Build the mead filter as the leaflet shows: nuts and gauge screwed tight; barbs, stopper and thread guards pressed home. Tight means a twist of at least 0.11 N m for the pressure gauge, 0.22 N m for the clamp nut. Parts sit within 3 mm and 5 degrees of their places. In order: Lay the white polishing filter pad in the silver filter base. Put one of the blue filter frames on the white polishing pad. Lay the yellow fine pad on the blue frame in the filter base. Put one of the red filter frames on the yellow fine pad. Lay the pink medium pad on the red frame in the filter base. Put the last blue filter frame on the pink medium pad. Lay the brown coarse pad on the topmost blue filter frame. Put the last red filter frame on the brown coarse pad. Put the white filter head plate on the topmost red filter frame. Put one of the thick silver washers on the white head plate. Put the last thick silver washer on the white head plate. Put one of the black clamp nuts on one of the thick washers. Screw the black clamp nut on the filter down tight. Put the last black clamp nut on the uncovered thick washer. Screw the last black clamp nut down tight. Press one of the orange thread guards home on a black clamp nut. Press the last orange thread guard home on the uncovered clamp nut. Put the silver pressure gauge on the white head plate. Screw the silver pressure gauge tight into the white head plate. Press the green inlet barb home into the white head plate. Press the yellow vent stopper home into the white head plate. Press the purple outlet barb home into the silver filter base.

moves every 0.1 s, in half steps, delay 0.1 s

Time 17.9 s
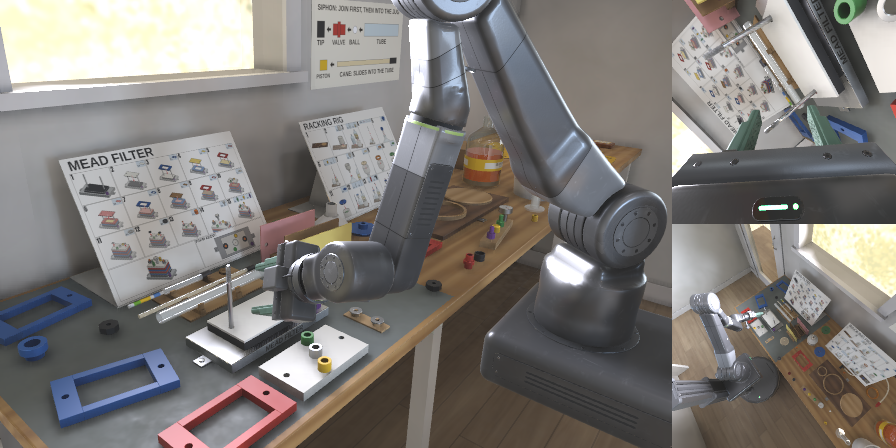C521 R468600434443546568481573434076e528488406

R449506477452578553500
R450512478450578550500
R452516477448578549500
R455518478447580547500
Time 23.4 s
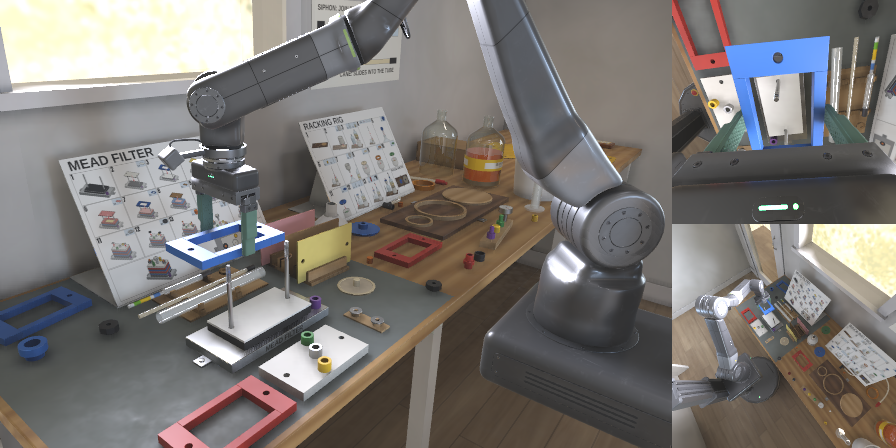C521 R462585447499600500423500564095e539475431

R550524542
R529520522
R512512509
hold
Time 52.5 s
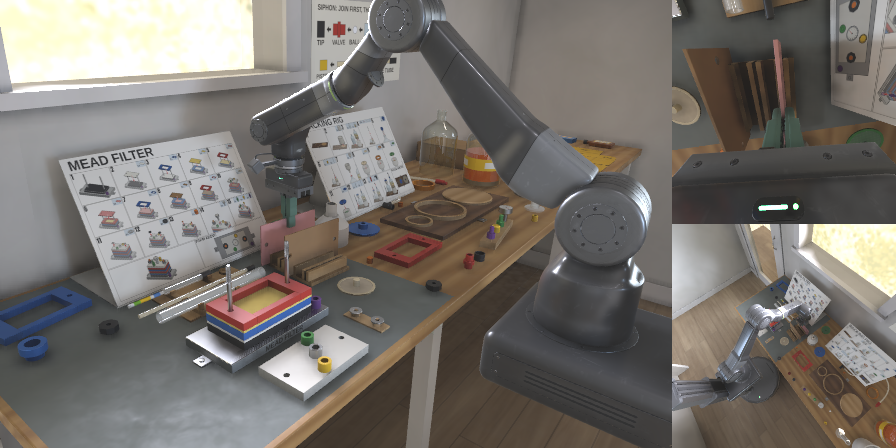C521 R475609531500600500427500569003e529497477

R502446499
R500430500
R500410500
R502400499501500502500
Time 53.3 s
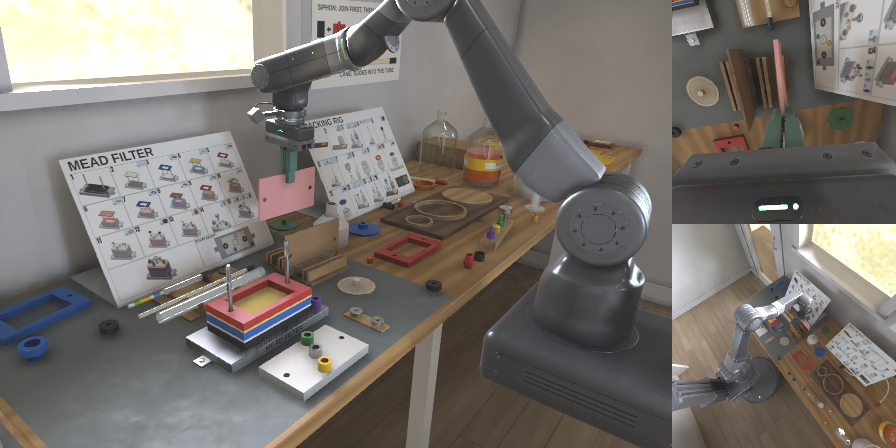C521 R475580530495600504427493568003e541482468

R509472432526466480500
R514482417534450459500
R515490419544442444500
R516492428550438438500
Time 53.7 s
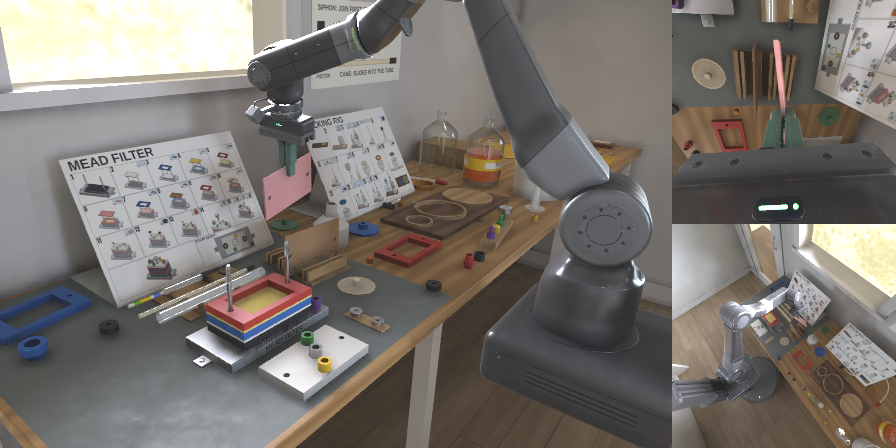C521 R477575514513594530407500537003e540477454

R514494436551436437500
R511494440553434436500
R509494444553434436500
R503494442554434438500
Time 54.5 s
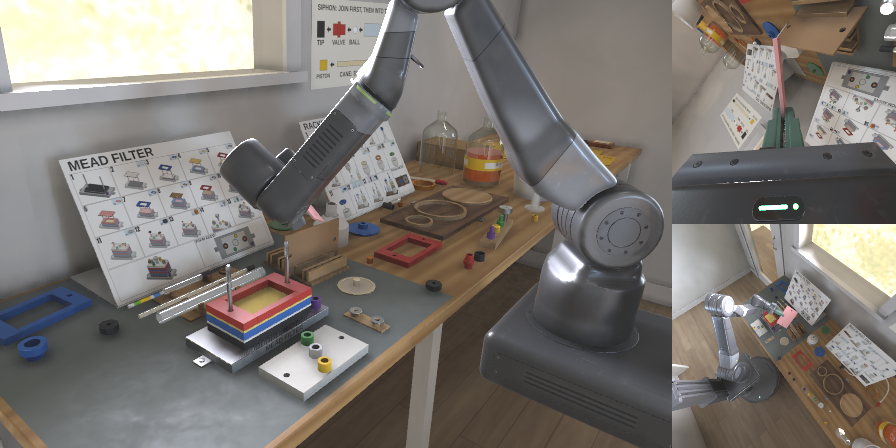C521 R478573488507527596435574484003e527485429

R489510423550424447500
R489516414548422451500
R488526400542420457500
R490534392534422464500
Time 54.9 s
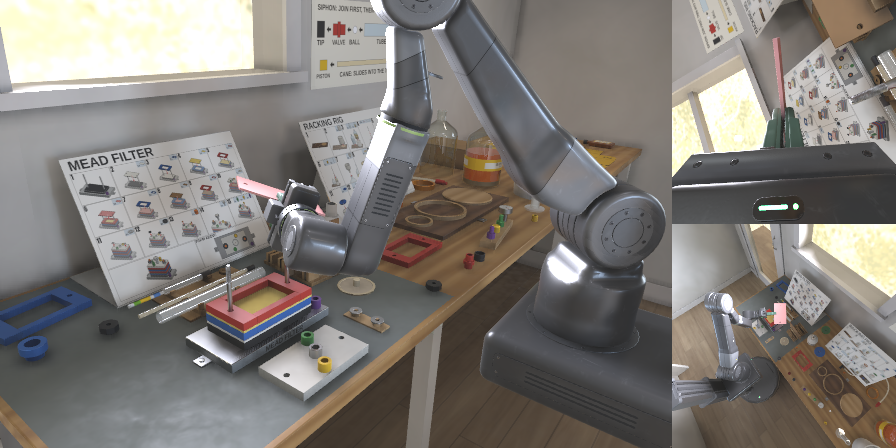C521 R476576471457498590476597490003e522490425

R493546402522436471500
R497550420511456480500
R498544450506474487500
R500532477502488492500
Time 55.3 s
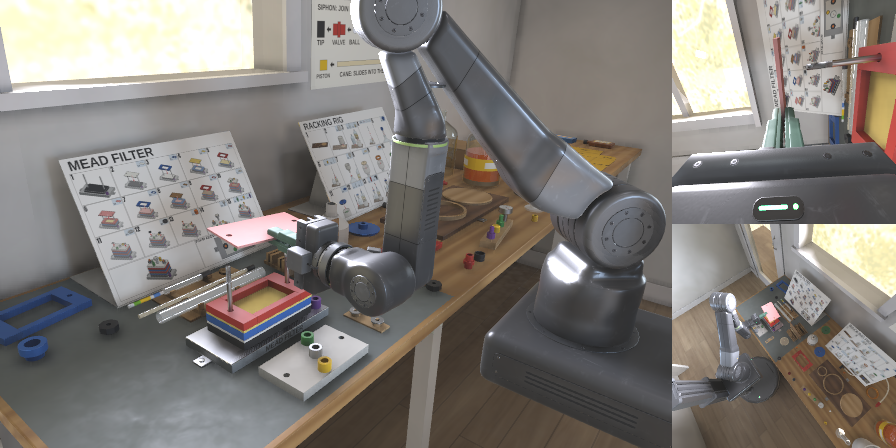C521 R474586451424499565498600499003e516497424

R501518495
hold
hold
hold
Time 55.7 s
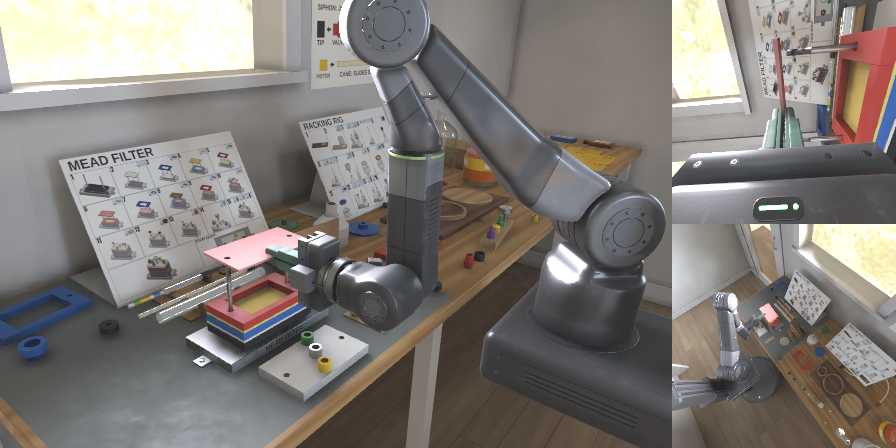C521 R474589449422501563500600500003e515499424

hold
R501498502
hold
R501498502
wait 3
R503500501500496500500
R503504498500488500500
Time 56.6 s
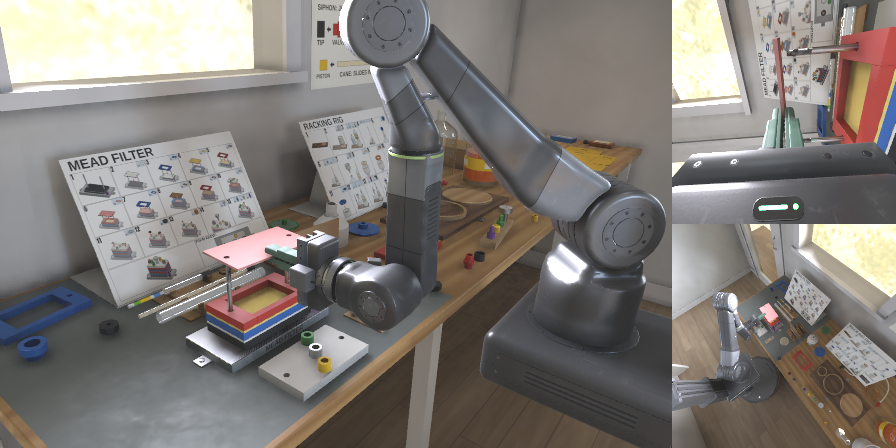C521 R474590449421501562500600500003e515499425

R503508498501486502500
R502510499
R502512499500498500500
R502510499
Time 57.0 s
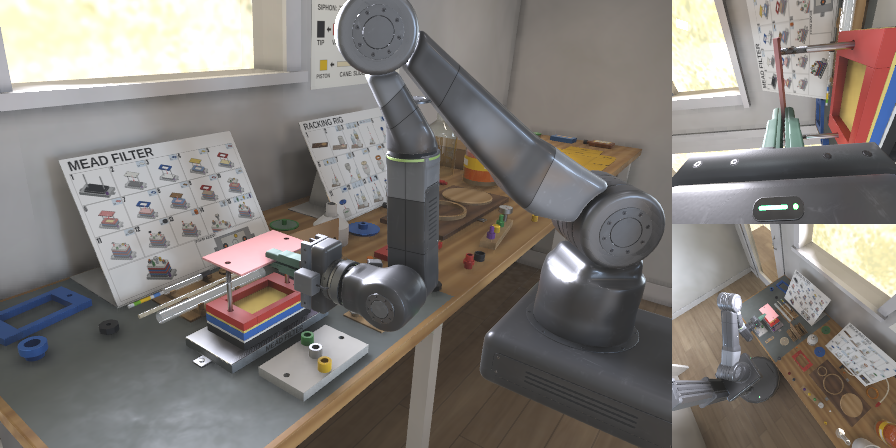C521 R474592449418500557500600500003e512502428

R503508501
hold
hold
R503510501495500496500
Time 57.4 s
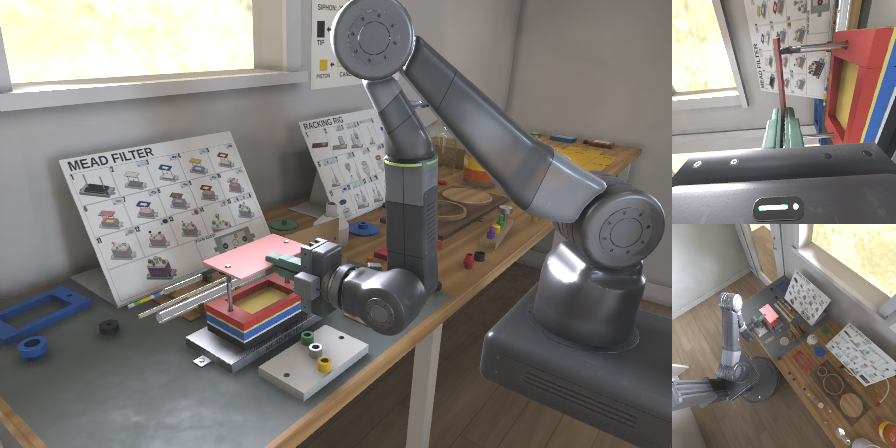C521 R474593449418500557500600500003e511503428

R503524501492500491500
R503542501488500484500
R500552500484500481500
R501546502485500483500
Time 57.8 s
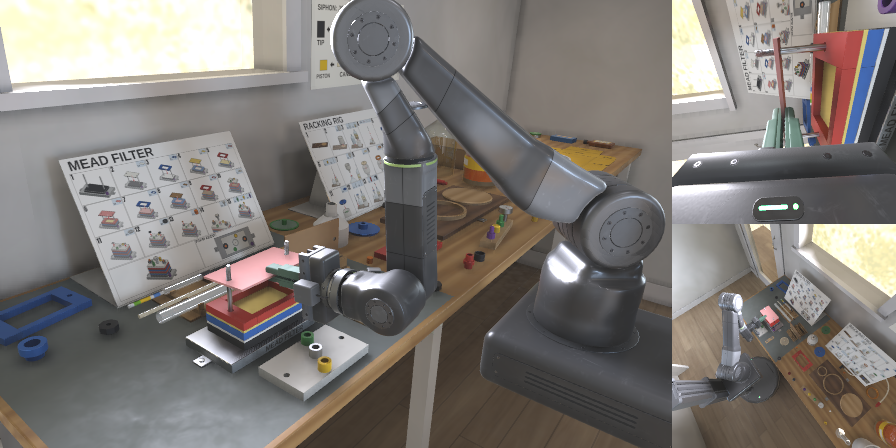C521 R474601449419513556510599492003e511504428

R501534502490500487521
R501516502494500494500
R503504501
hold
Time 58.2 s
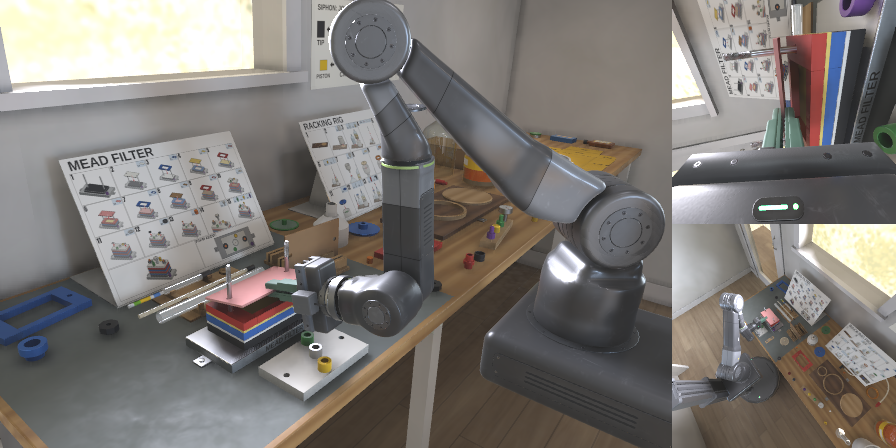C521 R474606449419520556516598487023e511504429

hold
hold
R501498502499500498500
R503500501491500489500
R505500501483500480500
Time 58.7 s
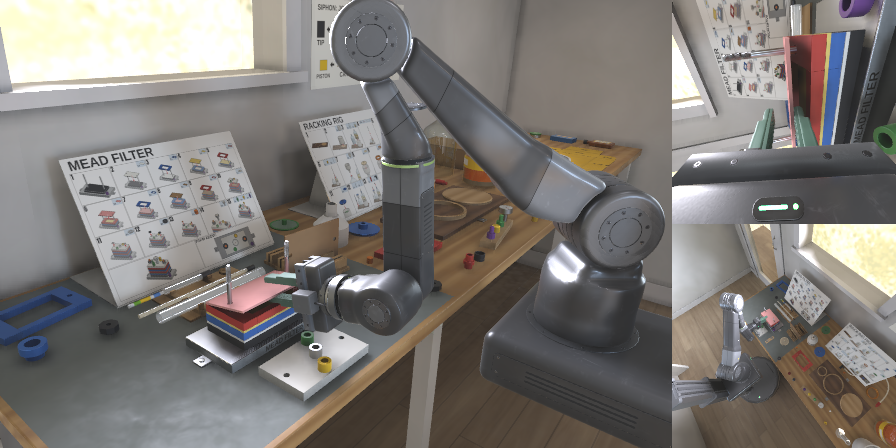C521 R474606449420525555519597484024e512502430

R509502499473500465500
R511504496466500457500
R516502491475500469500
R516502488486500485500
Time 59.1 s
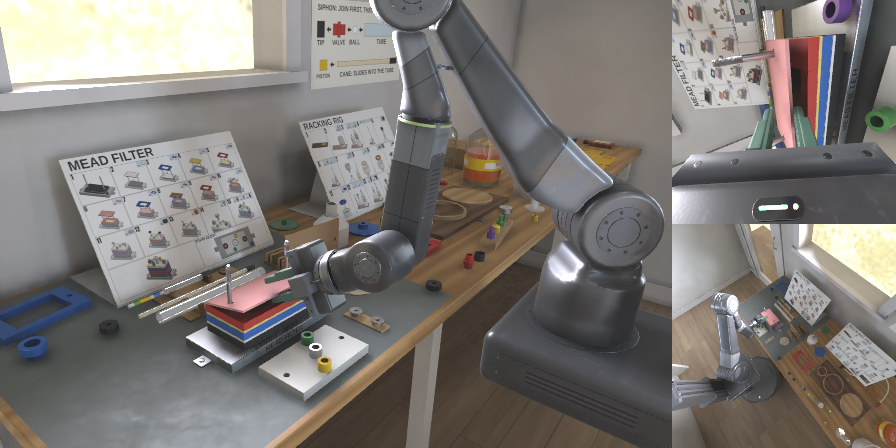C521 R476607448430553548541585467024e526486433

R516504488494500494500
R515500489
R510500494
hold
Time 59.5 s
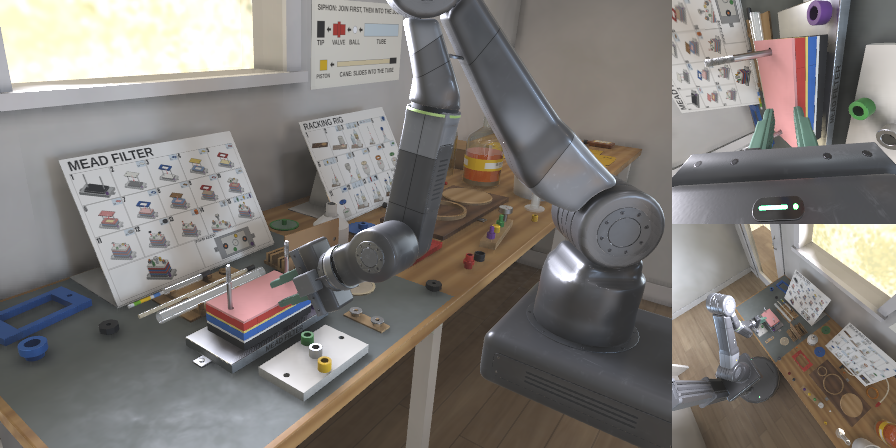C521 R478607446431556546543583465024e527485432

hold
R503498501
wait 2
R503484501499500503500
R503468505500504507500
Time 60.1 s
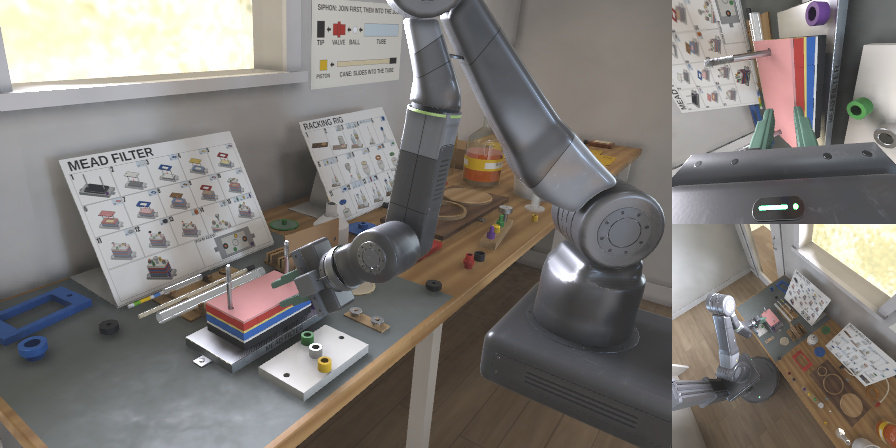C521 R479607446431556546543583465024e528484432

R494448522497520515500
R484434540492540526540
R475432556486562536540
R471440566479580543540
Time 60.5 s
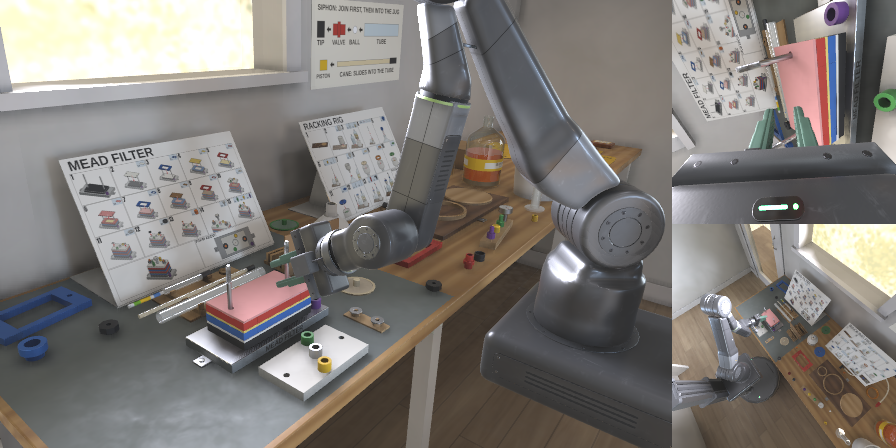C521 R475594454437547561517586452024e534479428

R470452564473590546540
R474462559470592548540
R480470553468590549540
R480476549466590548500
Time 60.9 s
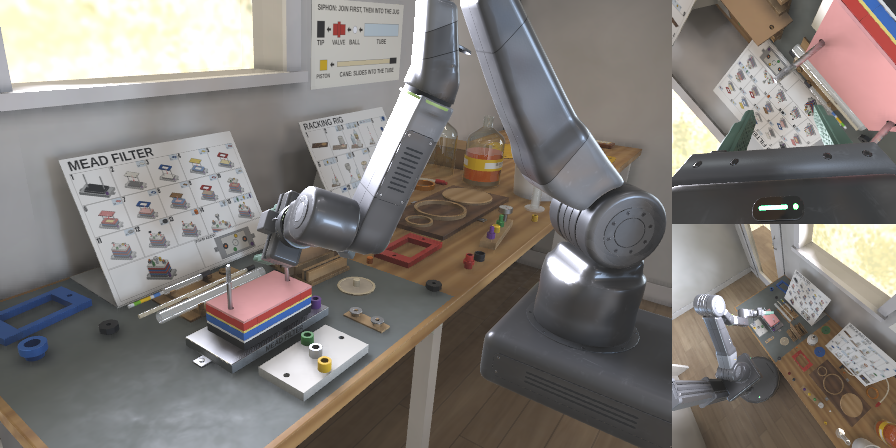C521 R470586465465546582461572443093e533480423

R480480544460588547500
R479484540456586547500
R478486538453584546500
R476490535451584543500
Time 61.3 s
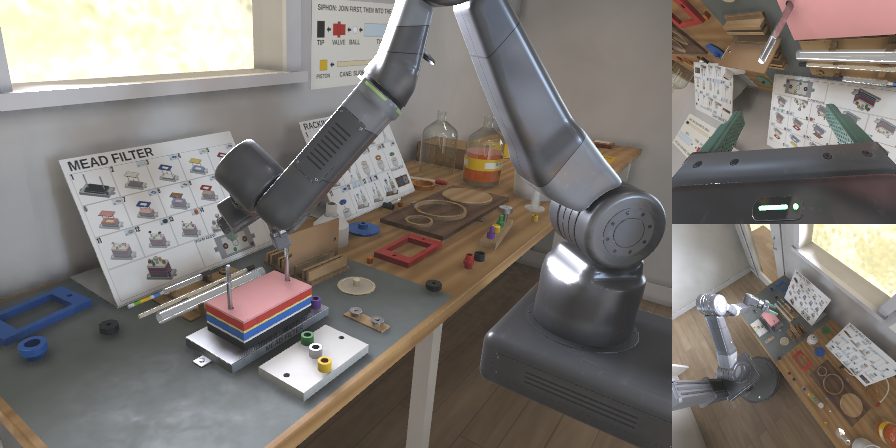C521 R465583474498564576412535469103e531482427

R473492532445582541500
R469494530443580541500
R464492530439576538500
R459494533440572535500
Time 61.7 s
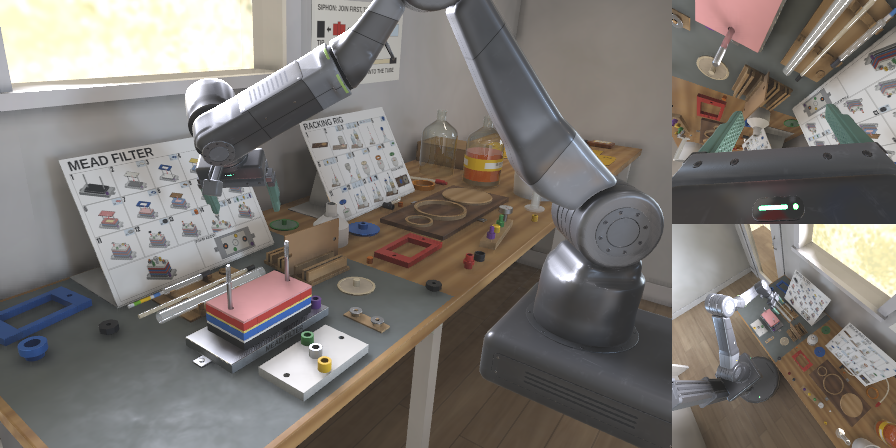C521 R458581481511591541402503520103e529483439

R453500542447560531500
R452510544457546525500
R466518534473528513500
R485522518489512504500
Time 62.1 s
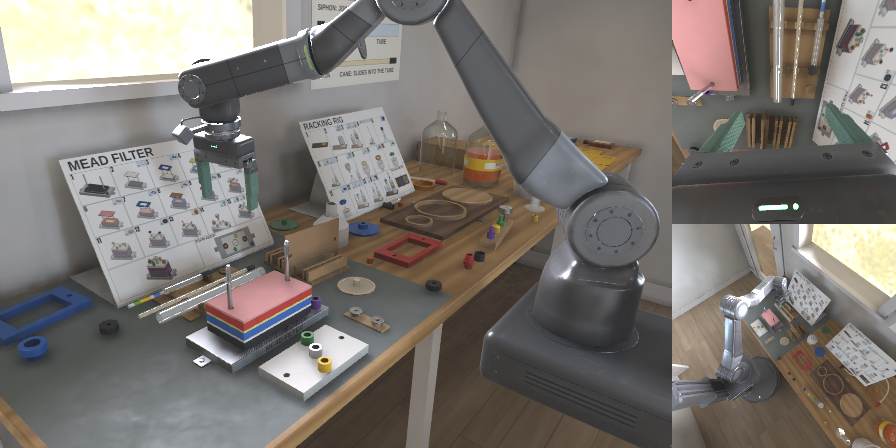C521 R448582490500600503418499557103e525490452

R497514506
R503504501500500500500
hold
R502498499
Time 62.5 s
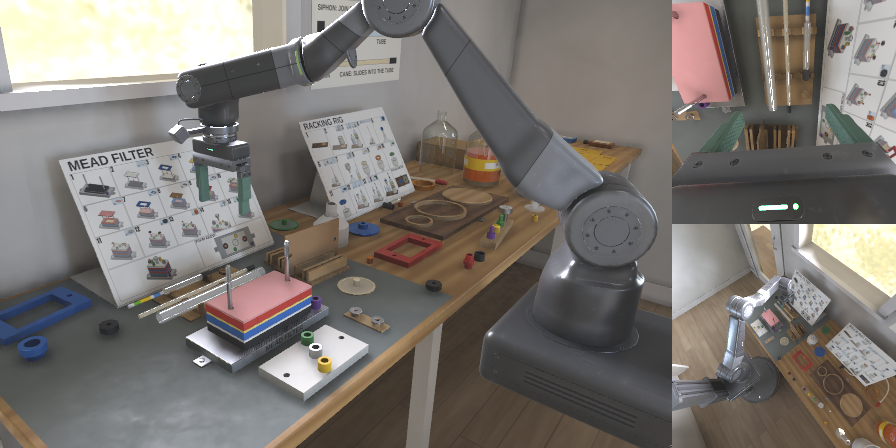C521 R447585491500600500420500559103e524491453

hold
B500501500
B502506500
B506516500
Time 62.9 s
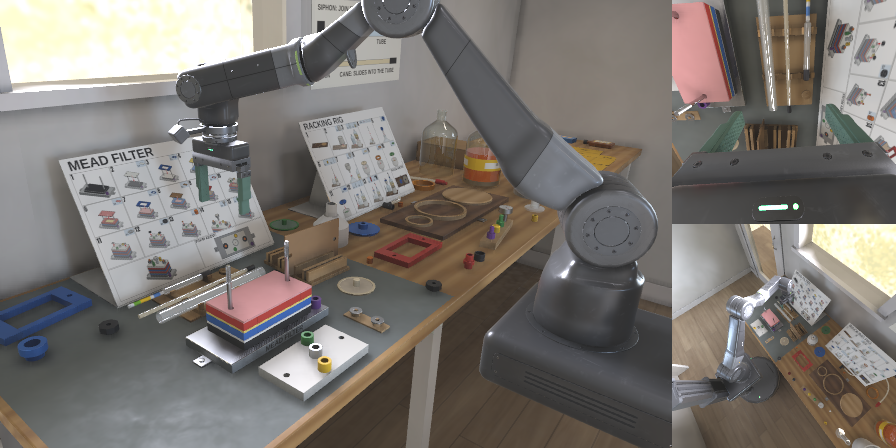C521 R447585491500600500420500559103e523491452

B510527500
B513538500
B516547500
B519554499
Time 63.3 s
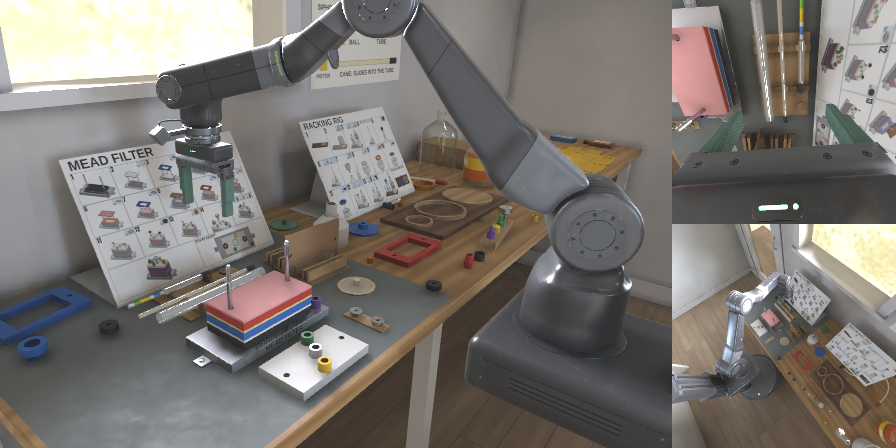C521 R435585484500600500420500559103e510491444

B522558499
B523561500
B523563500
B522562499
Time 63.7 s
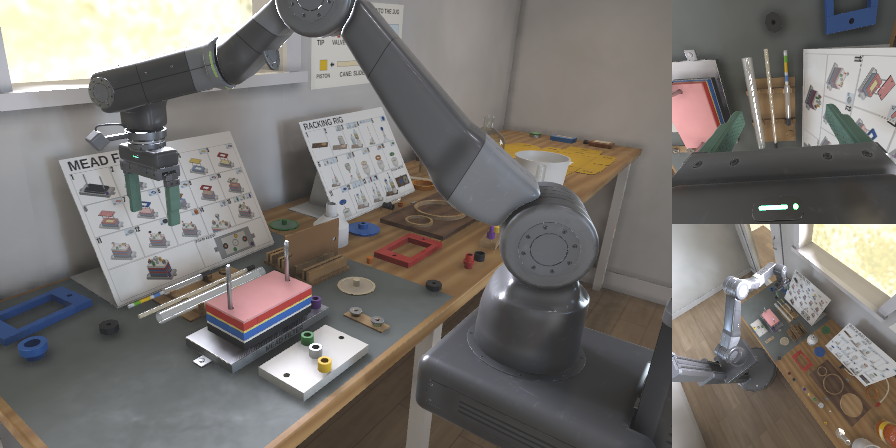C521 R412585471500600500420500559103e486491430

B521558499
B519552500
B516544500
B512535500
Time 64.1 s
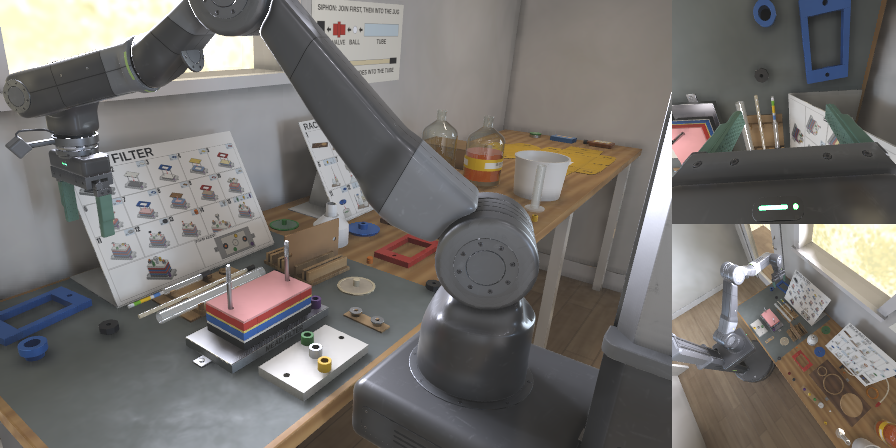C521 R391585457500600500420500560103e466491418

B509525500
B505515500
hold
hold
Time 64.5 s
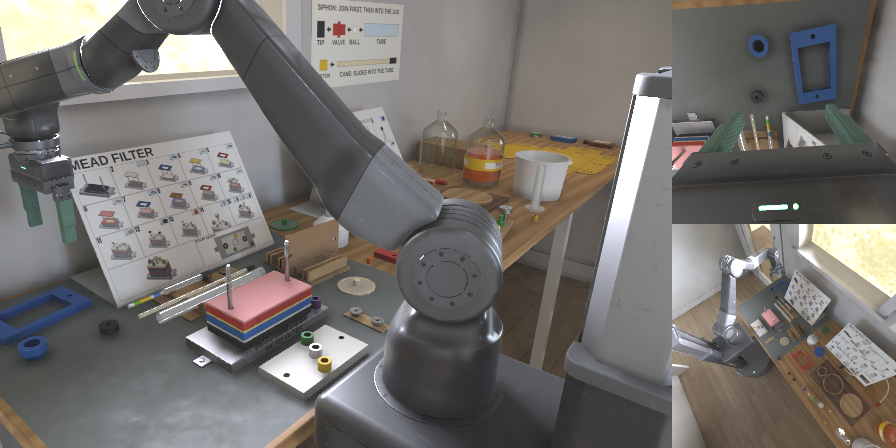C521 R382585452500600500420500560103e459491414

hold
hold
hold
R498492501
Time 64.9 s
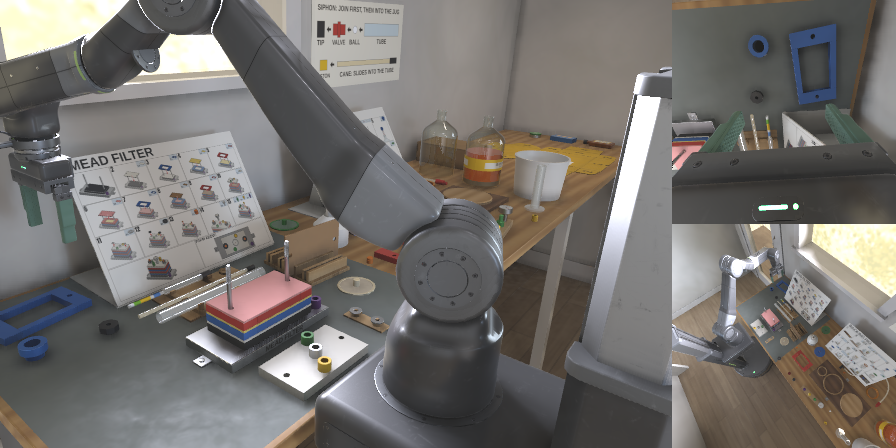C521 R383585452500600500420500560103e459491414

R493490504
R482508508
R469532514500498500500
R457562518500494500500
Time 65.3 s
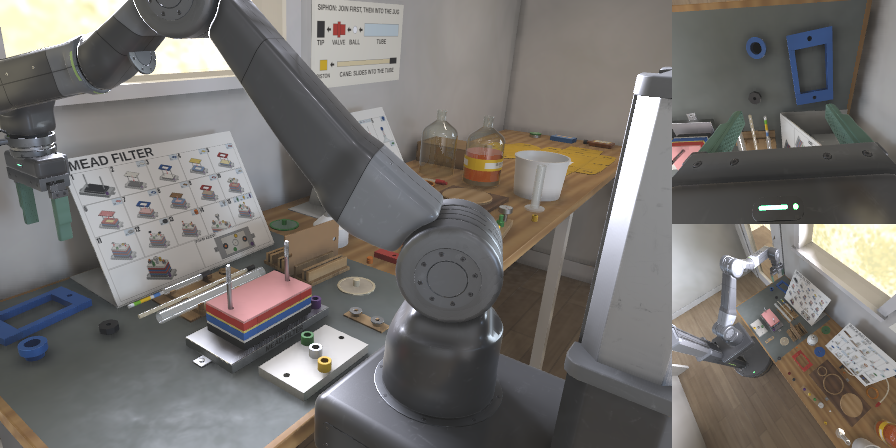C521 R378587454500600500419500559103e456496415

R451584519500492500500
R453598518500492500500
R457602518499492503500
R469596514499494503500
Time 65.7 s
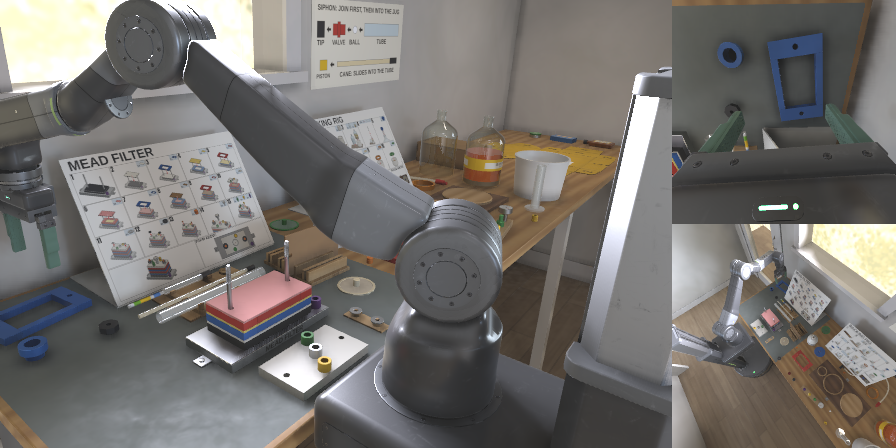C521 R369604457501600500416501555103e444514419

R478582510501494502500
R490558506
R497536502
R500514500
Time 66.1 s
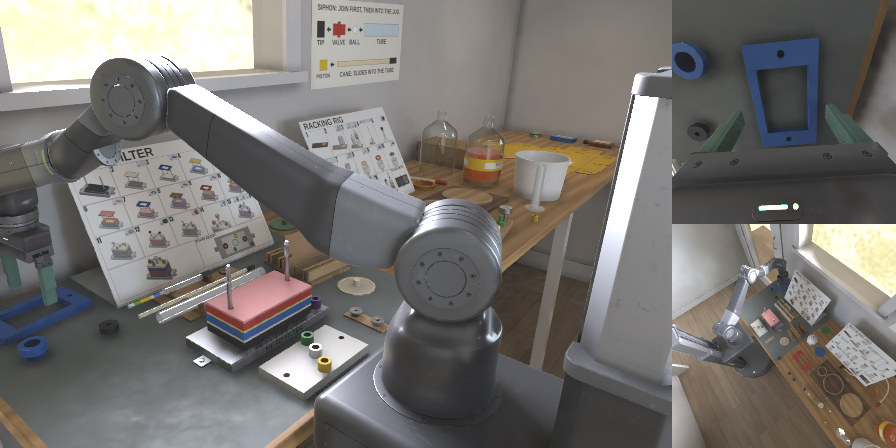C521 R365620459500600500415500552103e440524420

hold
hold
hold
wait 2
R504496500
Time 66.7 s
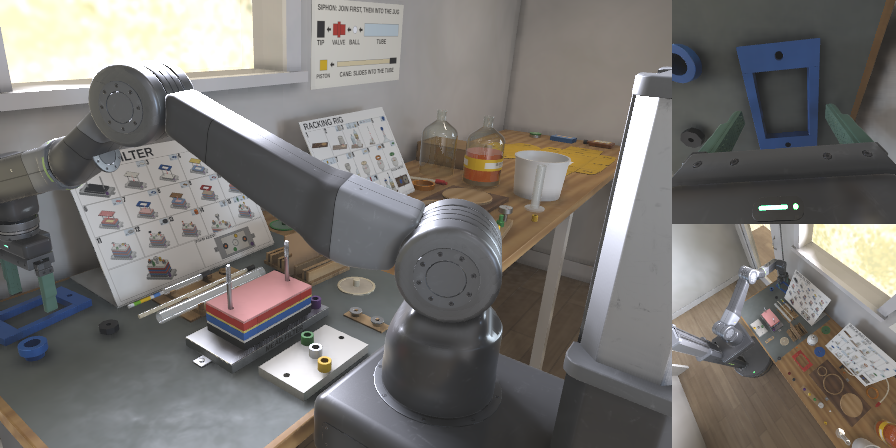C521 R364621459500600500415500552103e440525420

hold
hold
hold
R501510502
R501520502
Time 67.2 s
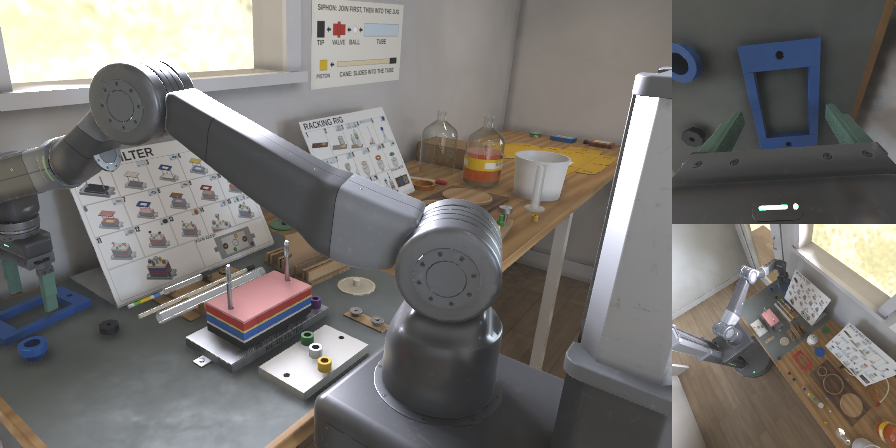C521 R365621459500600500415500552103e440525420

R501530502498498501500
R501530502
R503526501
R503514501
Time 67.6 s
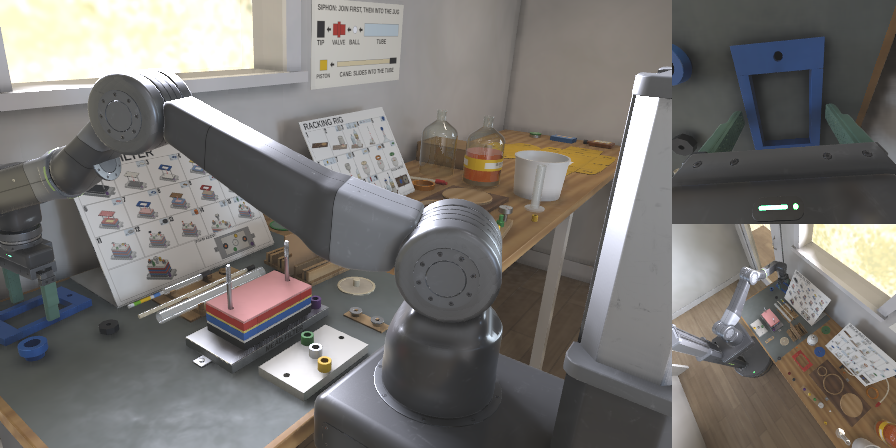C521 R364628460500600500414500551103e438529421

R502504499
hold
R503498501500500500479
R503498501
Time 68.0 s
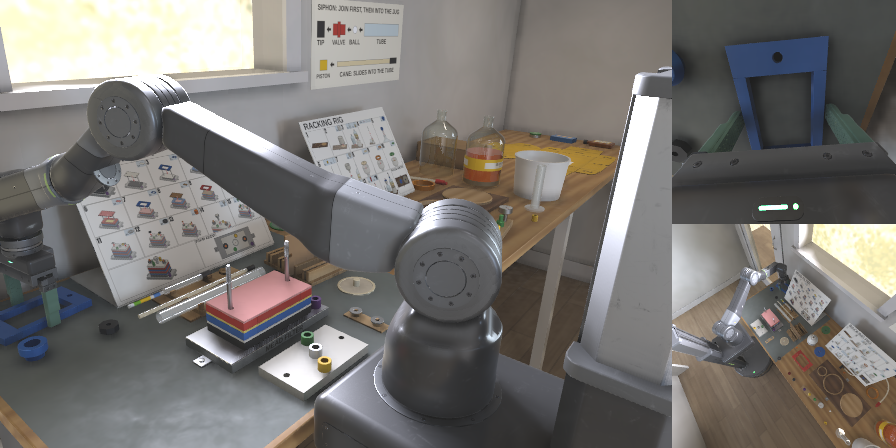C521 R364629459500600500414500551103e438529421

hold
hold
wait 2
R504486500
R504468495
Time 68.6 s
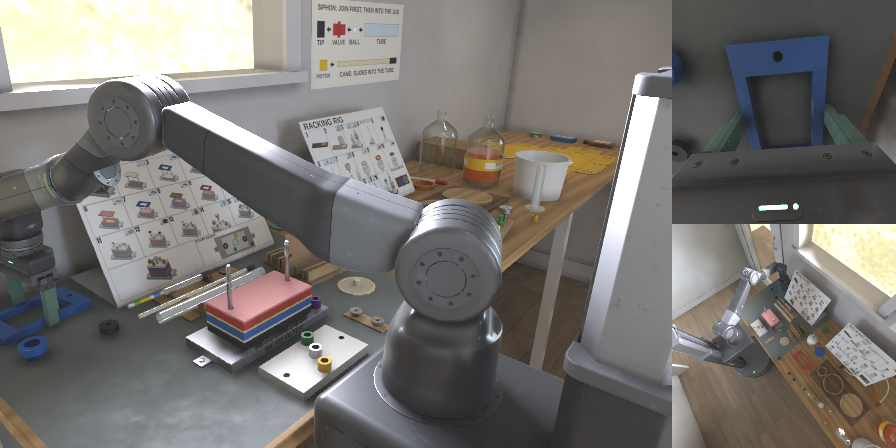C521 R364629460500600500414500551095e438529421

R510442482500502500500
R518422464
R528412442500502500500
R538410427500504500500
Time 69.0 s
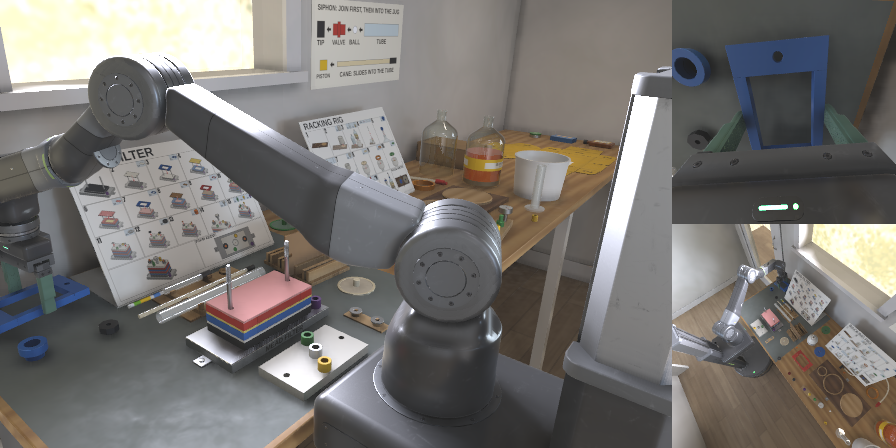C521 R367617454500600500415500552095e443515416

R548412421499508498500
R555412424499508498500
R563414430500508500500
R573416439500508500500
